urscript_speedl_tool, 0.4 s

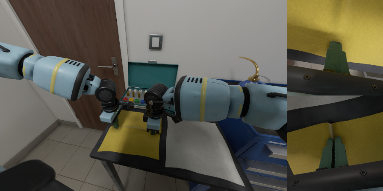R 45 400 268, 0 100 1, -20 0 -98, 2. L -137 399 301, 0 100 0, -21 0 -98, 0. Base. Head 20 36. Camera 413, 0 58 81, 100 0 0

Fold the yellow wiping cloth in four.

speedl(in_tool([0.000, 0.000, 0.000, 0.00, 0.00, 0.00]), a=5) # right
rq_move(244) # right
speedl(in_tool([0.005, -0.003, -0.025, 0.00, 0.00, 0.00]), a=5) # left
rq_move(252) # left
set_base([0.000, 0.000, 0.000])
set_head([0.00, 0.00])
